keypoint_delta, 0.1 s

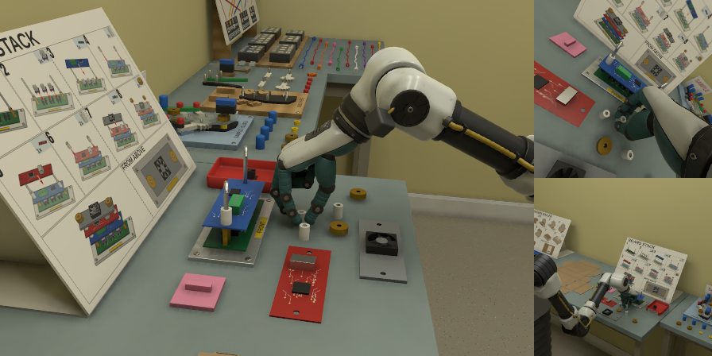R 61 354 692, 0 100 0, -99 0 15, 4, tips 16 37 124, 24 54 125, 6 59 125, -10 40 65, -21 39 58. Base. Camera 372, 1 40 92, 100 -3 0

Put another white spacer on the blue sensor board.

R500499501496500500505500499t501513496i499496498m500493497r500500497l501500498 B500500500
